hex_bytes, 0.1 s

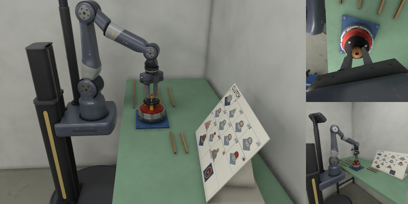R -9 508 1118, -1 100 0, 84 1 55, 30. Base. Camera 653, 0 44 90, 100 0 0

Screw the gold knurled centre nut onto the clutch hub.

80180181A800800800DAE800800800
